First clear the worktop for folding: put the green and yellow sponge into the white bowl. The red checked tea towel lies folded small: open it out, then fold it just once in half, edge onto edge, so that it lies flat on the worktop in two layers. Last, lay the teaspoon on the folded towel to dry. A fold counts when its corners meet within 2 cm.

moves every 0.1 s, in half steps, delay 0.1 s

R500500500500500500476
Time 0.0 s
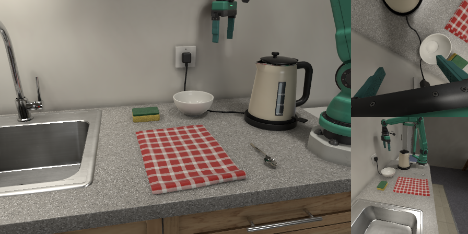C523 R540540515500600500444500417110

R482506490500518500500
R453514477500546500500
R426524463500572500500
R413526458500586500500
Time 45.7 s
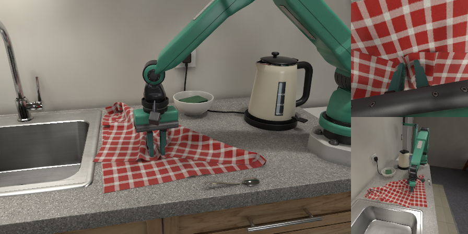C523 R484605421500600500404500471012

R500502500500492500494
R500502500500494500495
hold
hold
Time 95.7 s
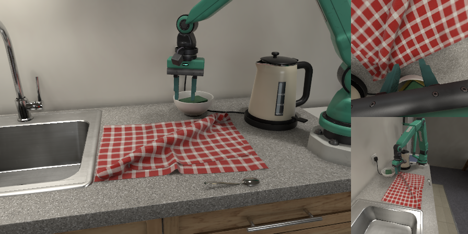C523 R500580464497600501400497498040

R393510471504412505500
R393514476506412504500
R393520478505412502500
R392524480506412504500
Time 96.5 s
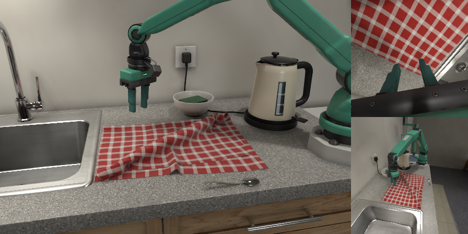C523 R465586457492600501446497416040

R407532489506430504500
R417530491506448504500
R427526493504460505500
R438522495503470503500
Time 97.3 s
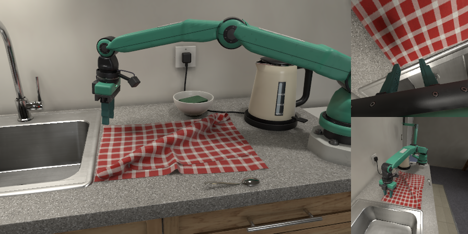C523 R444594455489599502494501400040

hold
hold
hold
R499522498500504500500
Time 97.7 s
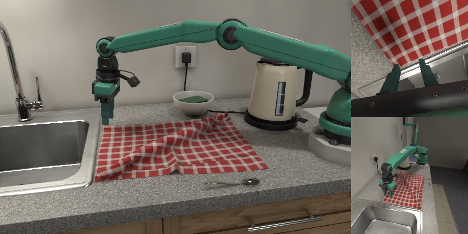C523 R443594455489599502494501400040

R498542495499508498500
R499558494
R498554496
R499542498500502500500
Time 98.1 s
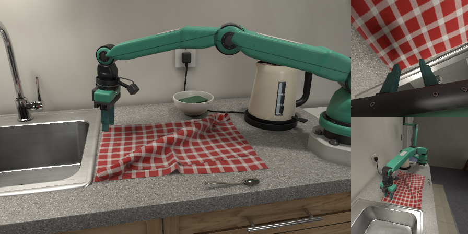C523 R443601454490599502490501400040

R500530500
R500516500500500500500
R500508500500498500488
R500502500500496500500
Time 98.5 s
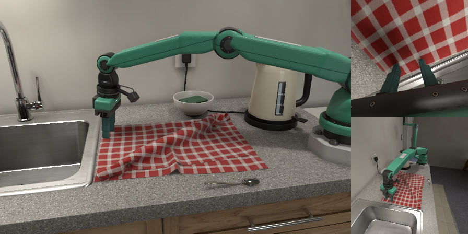C523 R443605454490599502490501400040

R500502500500494500490
R500502500500494500490
R500504500500492500490
R500504500500492500490
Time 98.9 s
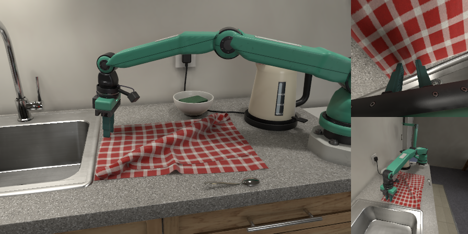C523 R443605454490599502493501400019

R500504500500490500491
R501504502500492500492
R501502502500492500495
R501502502500494500500
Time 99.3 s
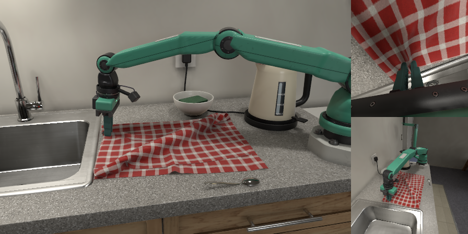C523 R443605454490599502499501400002

hold
hold
hold
R499480512
R496458521
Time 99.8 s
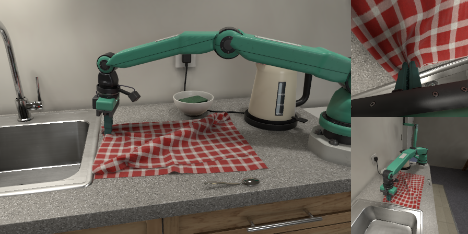C523 R443605454490599502500502400002

R496456521
R497474512500500500500
R500492504
hold
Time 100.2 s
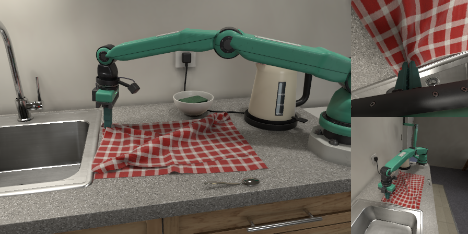C523 R443599457490599502500502400002

hold
hold
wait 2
R497492519501500506500
R493486538503500512500
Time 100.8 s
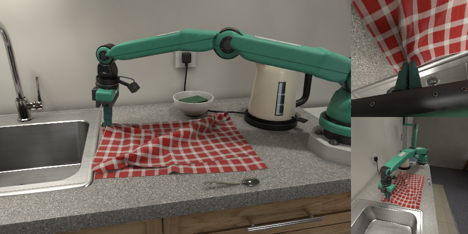C523 R443599457490599502500502400002

R491484552505500515500
R489492553504500514500
R493506543
R496522530502500504500
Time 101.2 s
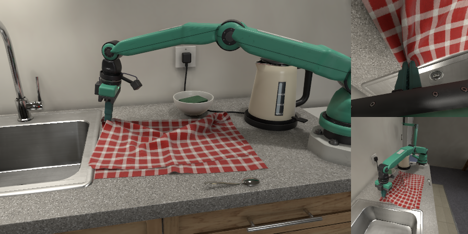C523 R441597466482598504500504400002

R499534512
R499534503
R499524498
hold
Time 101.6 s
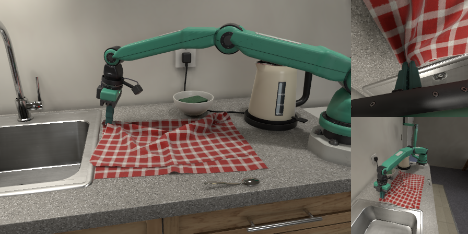C523 R441602467481598504500504400002

hold
R500502500
hold
R500500500500500500525
R500498500
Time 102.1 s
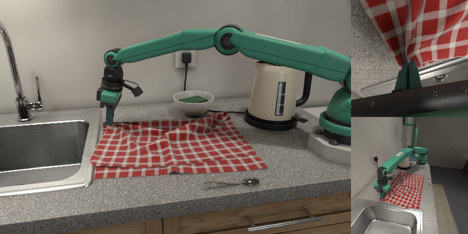C523 R441603467481598504500504400002

R500496500
R500494500
R500488500
R500460500
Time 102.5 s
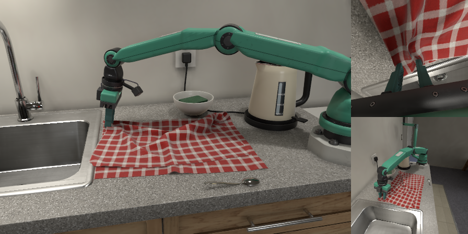C523 R441602467481598504500504400027

R501428497500500500508
R506410473497506499500
R510410445497512497500
R517430407492526493500
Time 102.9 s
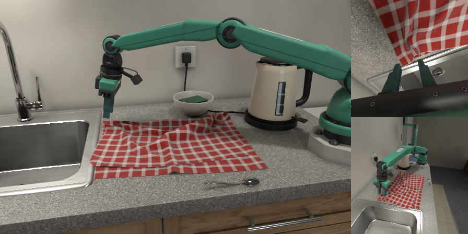C523 R441591465482598504498504400035

R522450383488536488500
R525472366489544485500
R525488361491546484500
R524502360492548486500
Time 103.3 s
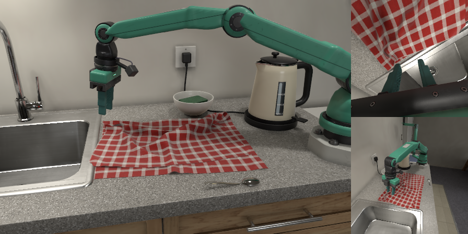C523 R445583443489599501474498403035

R524516358493548485500
R524524358496546486500
R521528367498540486500
R515522406500526489500
